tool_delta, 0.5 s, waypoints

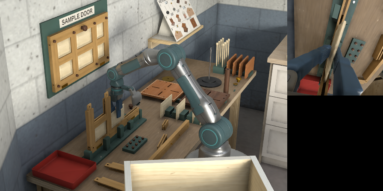R -145 1164 2196, 1 100 -1, 88 -1 -48, 13. Base. Camera 1310, 0 43 90, 100 0 0

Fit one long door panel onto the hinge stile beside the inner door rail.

R500500500500500500510 B500500500
